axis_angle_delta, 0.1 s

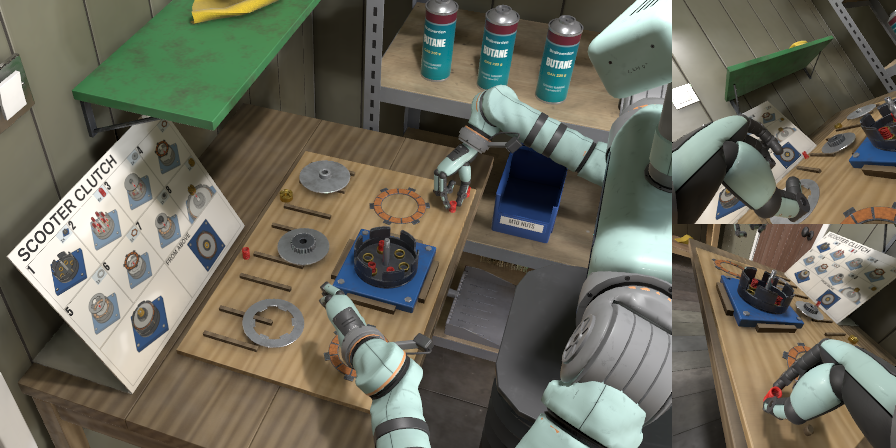R 339 -359 36, -16 27 -95, 78 62 4, 5, tips 13 26 105, 13 49 106, 5 37 62. L 430 51 115, 36 -54 -76, -71 36 -60, 19, tips 14 -18 90, 14 -62 91, 5 -37 63. Base. Camera 155 795 1043, 26 -69 -68, -94 -35 0

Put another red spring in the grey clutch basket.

right position: 0.0 0.0 0.1; rotation: 0.03 0.13 0.99 0.3; gripper: 0.0; thumb: 0.1 0.9 -0.2; index: 0.1 -0.8 -0.3; middle: 0.0 0.0 -0.3
left position: 0.0 0.0 0.0; gripper: 1.9; thumb: 0.0 0.1 0.0; index: 0.0 0.0 0.0; middle: -0.1 0.0 0.0
base: 0.0 0.0 0.0
